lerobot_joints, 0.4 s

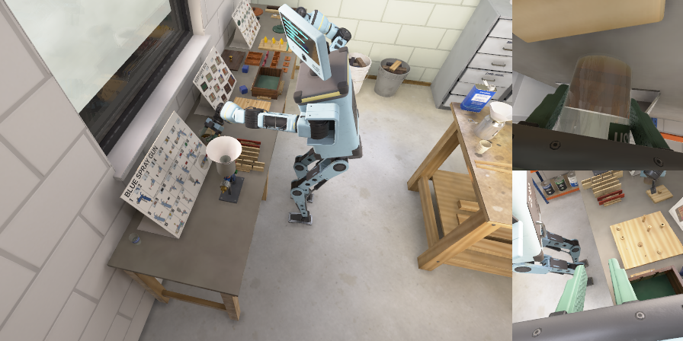R joints 115 111 -66 117 -33 95 -64, 262 -410 1165, 9 73 -67, 99 -11 1, 30. L joints 102 -9 -122 36 57 -84 -61, 676 149 844, 40 69 -60, -87 50 0, 75. Torso joints 438. Base. Camera 152 1244 2079, 12 -60 -79, -98 -20 1
{"right_j1.pos": 114.6, "right_j2.pos": 110.9, "right_j3.pos": -66.3, "right_j4.pos": 116.9, "right_j5.pos": -32.9, "right_j6.pos": 94.7, "right_j7.pos": -64.1, "right_grip.pos": 27, "left_j1.pos": 102.2, "left_j2.pos": -8.7, "left_j3.pos": -121.9, "left_j4.pos": 36.1, "left_j5.pos": 57.3, "left_j6.pos": -84.5, "left_j7.pos": -61.2, "left_grip.pos": 68, "t1.pos": 437.9, "forward.pos": 0.0, "left.pos": 0.0, "turn_left.pos": 0.0}

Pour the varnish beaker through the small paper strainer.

{"right_j1.pos": 114.6, "right_j2.pos": 110.9, "right_j3.pos": -66.3, "right_j4.pos": 116.9, "right_j5.pos": -32.9, "right_j6.pos": 94.7, "right_j7.pos": -64.1, "right_grip.pos": 27, "left_j1.pos": 102.5, "left_j2.pos": -8.5, "left_j3.pos": -121.7, "left_j4.pos": 36.6, "left_j5.pos": 57.3, "left_j6.pos": -84.7, "left_j7.pos": -61.1, "left_grip.pos": 62, "t1.pos": 437.9, "forward.pos": -0.2, "left.pos": 0.1, "turn_left.pos": 0.0}
